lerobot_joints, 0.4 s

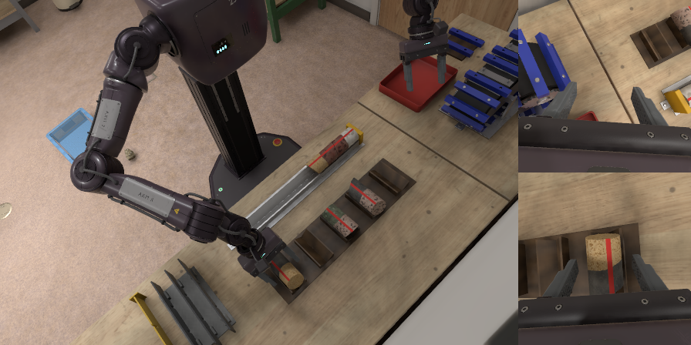R joints 48 59 -60 91 -51 -18 -73, 585 -283 48, 45 19 -87, 0 -98 -22, 74. L joints 79 87 -84 113 -50 1 -97, 515 335 176, 49 -30 -82, -52 -85 0, 75. Torso joints 718. Base. Camera 861 -377 982, -49 22 -84, 64 75 -18
{"right_j1.pos": 48.0, "right_j2.pos": 59.3, "right_j3.pos": -60.2, "right_j4.pos": 91.0, "right_j5.pos": -50.9, "right_j6.pos": -18.3, "right_j7.pos": -72.6, "right_grip.pos": 67, "left_j1.pos": 79.1, "left_j2.pos": 86.9, "left_j3.pos": -84.3, "left_j4.pos": 112.5, "left_j5.pos": -50.2, "left_j6.pos": 1.2, "left_j7.pos": -96.5, "left_grip.pos": 68, "t1.pos": 717.9, "forward.pos": 0.0, "left.pos": 0.0, "turn_left.pos": 0.0}

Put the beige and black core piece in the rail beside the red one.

{"right_j1.pos": 48.0, "right_j2.pos": 59.2, "right_j3.pos": -60.2, "right_j4.pos": 91.0, "right_j5.pos": -51.0, "right_j6.pos": -18.3, "right_j7.pos": -72.6, "right_grip.pos": 31, "left_j1.pos": 79.1, "left_j2.pos": 86.9, "left_j3.pos": -84.3, "left_j4.pos": 112.5, "left_j5.pos": -50.2, "left_j6.pos": 1.2, "left_j7.pos": -96.5, "left_grip.pos": 68, "t1.pos": 717.9, "forward.pos": 0.0, "left.pos": 0.0, "turn_left.pos": 0.0}
